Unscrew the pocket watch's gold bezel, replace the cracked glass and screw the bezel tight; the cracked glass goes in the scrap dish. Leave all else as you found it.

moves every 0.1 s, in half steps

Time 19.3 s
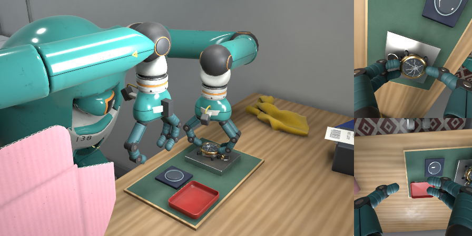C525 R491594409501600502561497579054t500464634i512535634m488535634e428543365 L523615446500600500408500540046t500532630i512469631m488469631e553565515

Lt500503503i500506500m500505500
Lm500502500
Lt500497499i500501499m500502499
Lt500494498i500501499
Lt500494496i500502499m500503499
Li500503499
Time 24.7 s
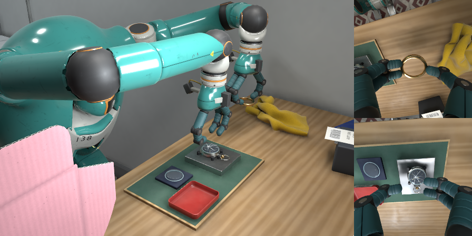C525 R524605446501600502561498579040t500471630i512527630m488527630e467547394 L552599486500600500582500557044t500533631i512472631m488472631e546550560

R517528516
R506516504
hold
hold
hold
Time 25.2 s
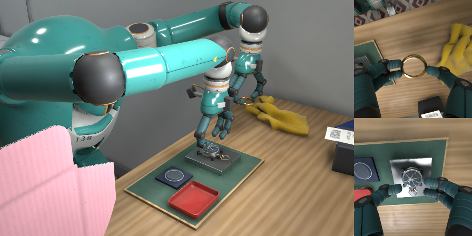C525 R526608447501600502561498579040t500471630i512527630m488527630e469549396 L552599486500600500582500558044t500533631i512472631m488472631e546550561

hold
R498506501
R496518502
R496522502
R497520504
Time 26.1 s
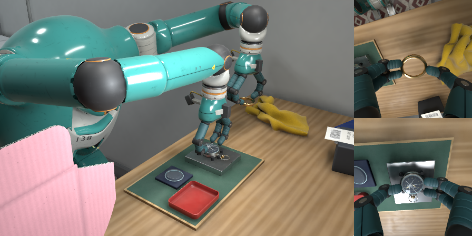C525 R525613447501600502561498579040t500471630i512527630m488527630e469552395 L552599486500600500582500558044t500533631i512472631m488472631e546550561

R500504500
R500504500
Rt500505500i500495500m500495500
hold
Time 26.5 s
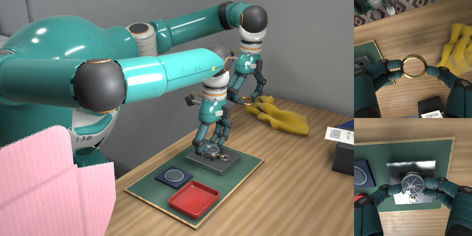C525 R525614447501600502561498579038t500472629i512527630m488527630e469553395 L552599486500600500582500558044t500533631i512472631m488472631e546550561

Ri500495500m500495500
Rt500500499i500499499m500499499
Rt500503498i500498498m500498498
hold
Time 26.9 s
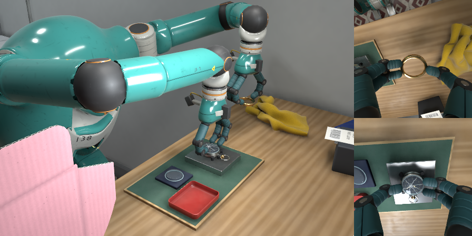C525 R525614447501600502561498579037t500472629i512526630m488526630e469553395 L552599486500600500582500558044t500533631i512472631m488472631e546550561

R500502500t500504499i500497499m500497499
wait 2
R501498502
R500492500
R498482492
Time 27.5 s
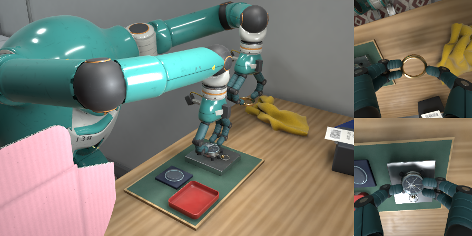C525 R525613447501600502561498579035t500473629i512525630m488525630e469552395 L552599486500600500582500558044t500533631i512472631m488472631e546550561

R493472477
R484470445i500497500
R476472414i500497499
R470484397
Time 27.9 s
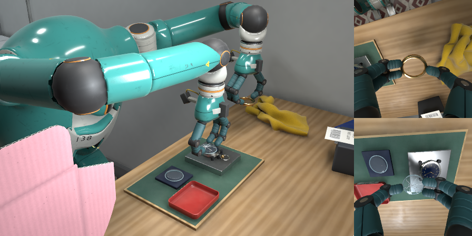C525 R521607433502600502561497579035t500473630i512525631m488525630e463550387 L552599486500600500582500558044t500533631i512472631m488472631e546550561

R470496397e442496440
R470508397e439500443
R471516399e441510448
R475526412e451514459
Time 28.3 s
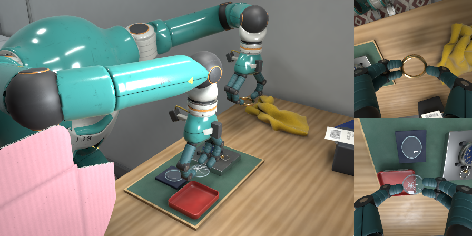C525 R515609411502600502561497579035t500473630i512525631m488525630e450551375 L552599486500600500582500557044t500533631i512472631m488472631e546550561

R480532427
R487530455
R494526478
R499514494
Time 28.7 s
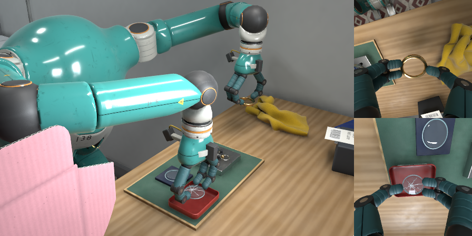C525 R513615403501600502561497579035t500473630i512525631m488525630e444554370 L552599486500600500582500558044t500533631i512472631m488472631e546549561

hold
hold
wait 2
R501506502500498500500
R502514504
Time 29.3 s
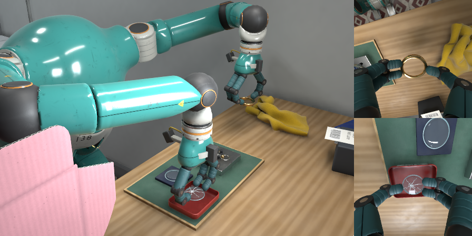C525 R513615403502600502561497579035t500473630i512525631m488525630e444554370 L552599486500600500582500558044t500533631i512472631m488472631e546549561

R502516504
R503514501m500498500
Rt500501500i500499500m500499500
Rt500499500i500501500m500501500
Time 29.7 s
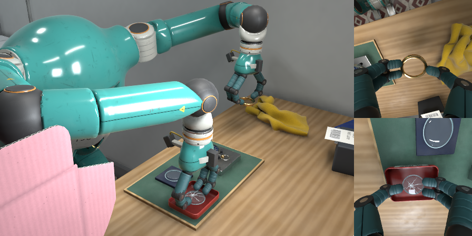C525 R513618403501600502561498579035t500473630i512525631m488524631e444556370 L552599486500600500582500558044t500533631i512472631m488472631e546549561

Rt500498500i500502500m500503500
Rt500496500i500504500m500504500
Ri500504500m500504500
Rt500498500
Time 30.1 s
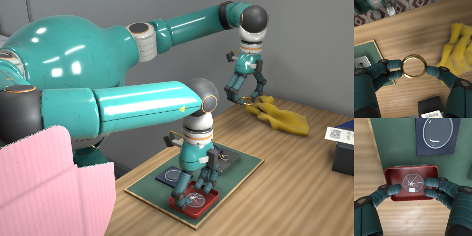C525 R513618403501600502561497579042t500469630i512528631m488528631e444556370 L552599486500600500582500558044t500533631i512472631m488472631e546549561

hold
hold
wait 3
R499488503
R495472509
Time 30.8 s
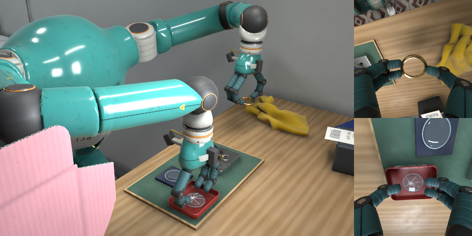C525 R513616404502600502561497579043t500469630i512529631m488529631e444556370 L552599486500600500582500558044t500533631i512472631m488472631e546549561

R486458527
R476452547
R468466562
R463486569e507478510
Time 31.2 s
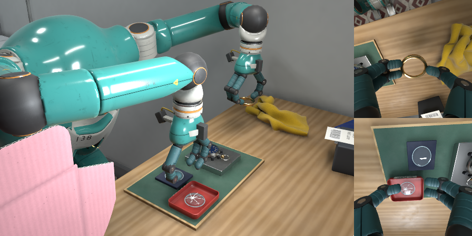C525 R507609415502600502561497579043t500469630i512529631m488529631e444551371 L552599486500600500582500558044t500533631i512472631m488472631e546549561

R467506565e508490507
R474518555e512504507
R484522535
R490520516
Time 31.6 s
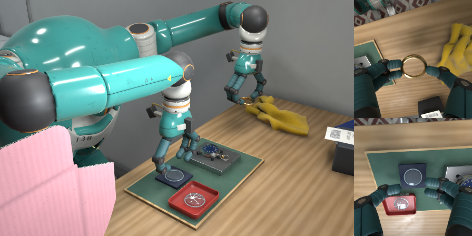C525 R502612425501600502561498579043t500469630i512529631m488529631e446550372 L552599486500600500582500558044t500533631i512472631m488472631e546550561

R497512504
hold
R500500500
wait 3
R500506500
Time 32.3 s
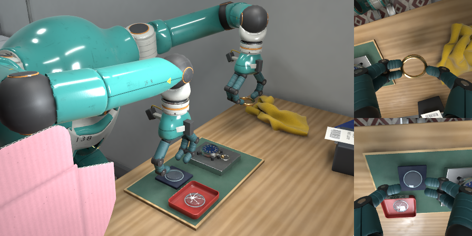C525 R502613425501600502561497579043t500469630i512529631m488529631e446551372 L552599486500600500582500558044t500533631i512472631m488472631e546550561

R501514502
R501524502
R501528502
R498522501
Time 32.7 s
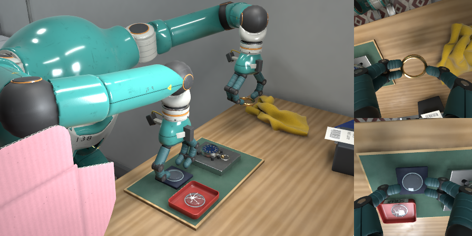C525 R502617425501600502561498579043t500469630i512529631m488529631e447554372 L552599486500600500582500558044t500533631i512472631m488472631e546550561

R498514501
hold
Rt500507500i500496500m500496500
Ri500490500m500490500
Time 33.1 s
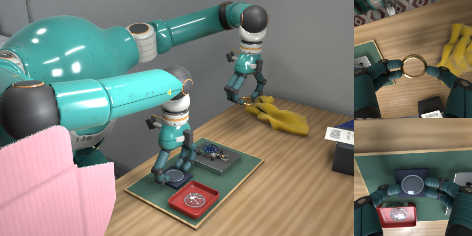C525 R502619425501600502561498579042t500470630i512529631m488529631e447555372 L552599486500600500582500558044t500533631i512472631m488472631e546550561

Ri500495500m500495500
Rt500503500i500495500m500495500
Rt500500499i500499499m500499499
Rt500501498
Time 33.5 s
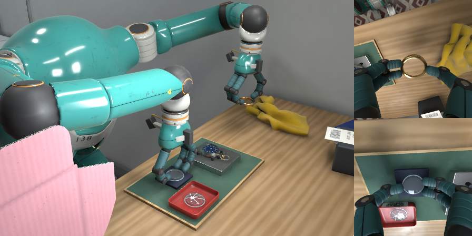C525 R502619425501600502561497579034t500474630i512524631m488524631e447555372 L552599486500600500582500558044t500533631i512472631m488472631e546550561

Ri500498498
Rt500503499i500497499m500497499
hold
hold
R500498500t500502500
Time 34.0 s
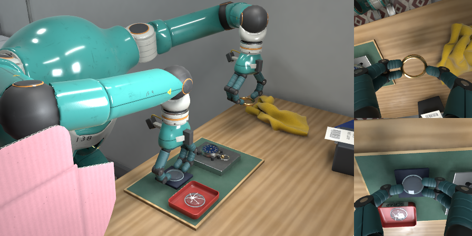C525 R502619425501600502561498579033t500474629i512524631m488524631e447555372 L552599486500600500582500558044t500533631i512472631m488472631e546550561

R500492500
R503476501
R508460507
R528444526
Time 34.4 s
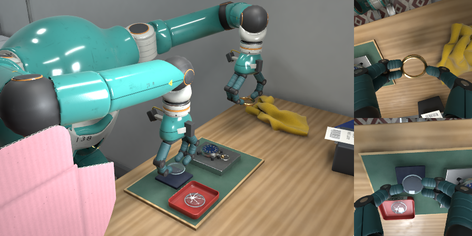C525 R503613426501600502561497579033t500473630i512523631m488523631e447553373 L552599486500600500582500558044t500533631i512472631m488472631e546550561

R550436547e546464544
R566450563e565470564
R574474570e573486576
R571500568e564500571
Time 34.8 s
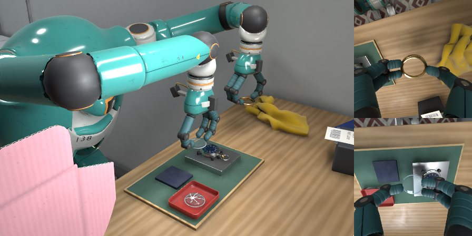C525 R518604440501600502561498579033t500473630i512523631m488523631e460547385 L552599486500600500582500558044t500533631i512472631m488472631e546550561

R560514555
R538520537
R519522520
R508514507
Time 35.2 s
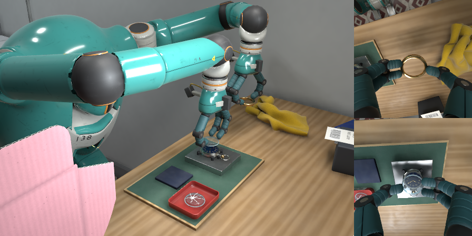C525 R525608447501600502561498579033t500473630i512523631m488523631e468549395 L552599486500600500582500558044t500533631i512472631m488472631e546549561

hold
hold
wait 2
R500506500
R500512500
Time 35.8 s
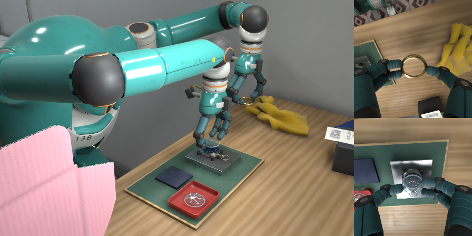C525 R525609447501600502561497579033t500473630i512523631m488523631e468550395 L552599486500600500582500558044t500533631i512472631m488472631e546549561

R500518500
R500522500
R500518500
R500510500
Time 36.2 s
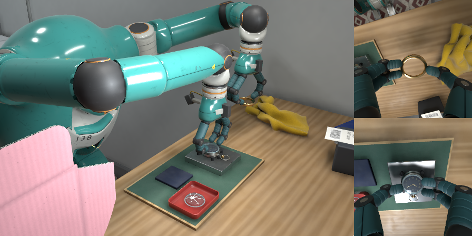C525 R525613447501600502561498579033t500473630i512523631m488523631e469552395 L552599486500600500582500558044t500533631i512472631m488472631e546549561

R502504499
R504504498
R503504501
R499502503
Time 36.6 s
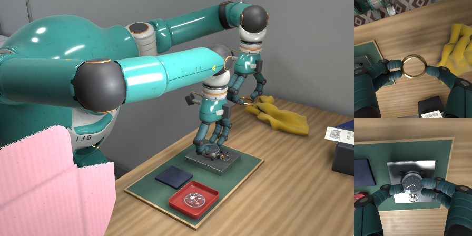C525 R525613447501600502561498579033t500473629i512523631m488523631e469553395 L552599486500600500582500558044t500533631i512472631m488472631e546549561

R497502504
R496502500
R496502497
R500502496
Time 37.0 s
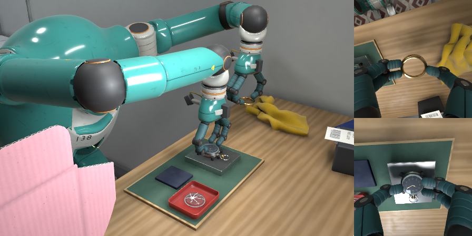C525 R525613447501600502561498579033t500473629i512523631m488523631e469553395 L552599486500600500582500558044t500533631i512472631m488472631e546549561

R503502496
R504502498
hold
R500502500
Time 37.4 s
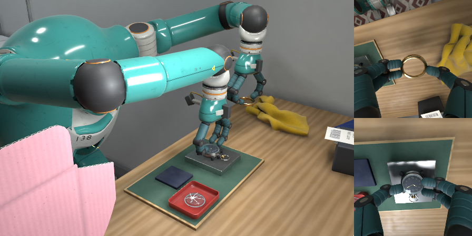C525 R525613447501600502561498579033t500473629i512523631m488523631e469553395 L552599486500600500582500558044t500533631i512472631m488472631e546549561

R498502501
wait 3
Rt500502500i500498499m500498499
Rt500501500i500499500m500499500
Rt500499500i500501500m500501500
Rt500497500i500502500m500502500
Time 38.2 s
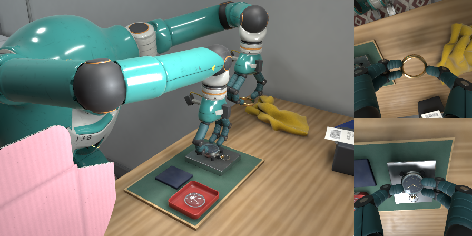C525 R525613447501600502561498579033t500473629i512524631m488524631e469553395 L552599486500600500582500558044t500533631i512472631m488472631e546549561

R500500500t500496501i500504500m500504500
Rt500495500i500505500m500505500
Rt500498500i500505500
Ri500503500m500503500
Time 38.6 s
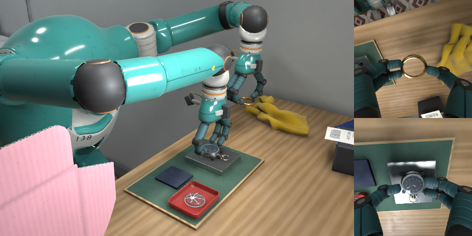C525 R525613447501600502561498579042t500469629i512528631m488528631e469553395 L552599486500600500582500558044t500533631i512472631m488472631e546549561

hold
hold
hold
R496482495
R486460485 L499500498
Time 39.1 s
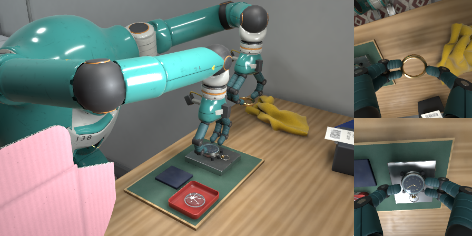C525 R524612447501600502561498579043t500469629i512530631m488530631e468552395 L553599486500600500582500558044t500533631i512472631m488472631e546549561

R462446454e462464458 L490498485
R436446424498500501500t500498501i500503501m500503501e436460433 L478498468
R420456405t500494507i500512512m500512512 L459500440
R415470403t500485515i500518515m500518515 L444502418
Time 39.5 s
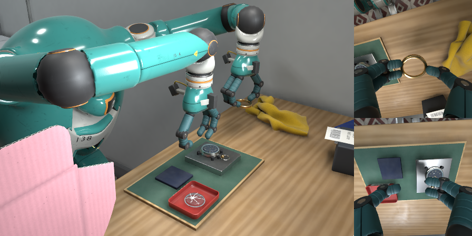C525 R513601433502600501561498580049t500467631i512533634m488533634e456545382 L548599480500600500582500558044t500533631i512472631m488472631e549551554

R413486400499502503500t500478514i500521512m500521512 L437506408
R414492402t500472509i500524506m500524506e396498433 L437508408
R423496411497500504500t500472503i500523502m500523502e404496449 L438510410
R434498423t500483501m500517501e415498462 L437516413501500497500e502504394
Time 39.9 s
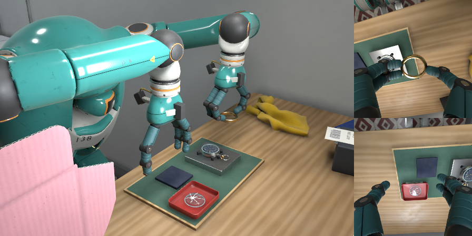C525 R495599412501600500561499579109t500437647i512563647m488563647e434545367 L534600460500600500582500557044t500533631i512472631m488472631e553553531

R451502446t500492500i500509500m500509500e437500475 L446524422
R471502468t500495500i500506500m500505500 L458528436
R489502486t500495499 L472528460
Rt500497499 L486524480
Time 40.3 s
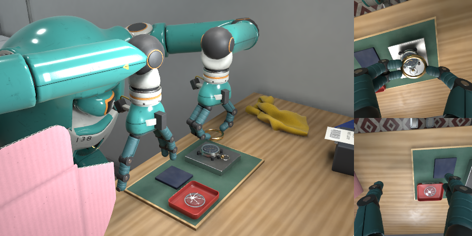C525 R488599403500600500561500579126t500426646i512574647m488573647e424545363 L524606446501600501582498558044t500533631i512472631m488472631e552555515

L496514493
hold
hold
hold
hold
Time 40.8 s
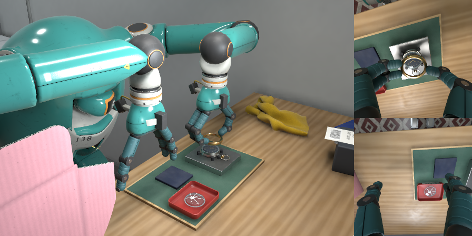C525 R488599404500600500561500579126t500425646i512574647m488574647e424545363 L524608445501600501582499558044t500533631i512472631m488472631e552556514

L498508501499500503500
L498514501497500504500
L501522502495500504500
L501526502496500506500
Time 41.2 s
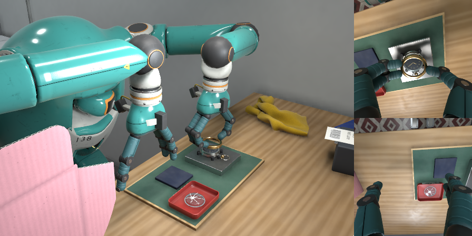C525 R488599404500600500561500579126t500425646i512574647m488574647e424545363 L524611446498600499582502558044t500533631i512472631m488472631e552558516

L498522501496500506500
L498514501
L496506497
L496504495
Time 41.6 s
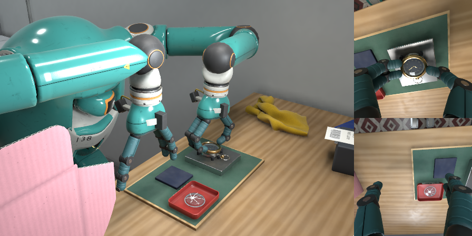C525 R488599404500600500561500579126t500425646i512574647m488574647e424545363 L523614445496600497582505557044t500533631i512472631m488472631e553561517

L496502495504500494500
L497502499506500490500
L500504500502500490500
L501504502496500493500
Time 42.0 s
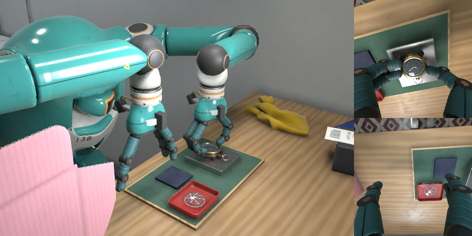C525 R488599404500600500561500579126t500425646i512574647m488574647e424545363 L523615445502600499582499558044t500534631i512472630m488472631e552560514

L500502500500500496500
L500500500508500498500
R499500498 L502500499509500505500
L503502501504500509500
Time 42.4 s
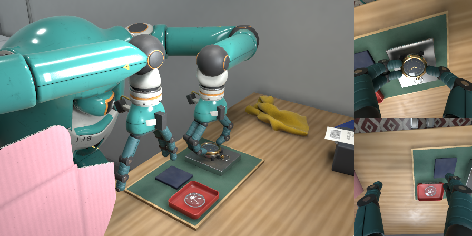C525 R488599403500600500561500579126t500425646i512574647m488574647e424545363 L523615445501600503582497557044t500534631i512472630m488472630e552560513

L501502502498500505500
L501502502496500500500
L501502502496500497500
hold
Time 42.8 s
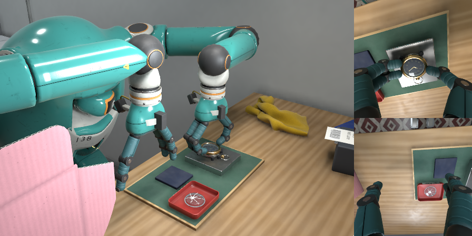C525 R488599403500600500561500579126t500425646i512574647m488574647e424545363 L523615445501600500582499557044t500533631i512472630m488472630e552560514

hold
L500502500500516500500
L500502500500536500500
L501502502500566500500
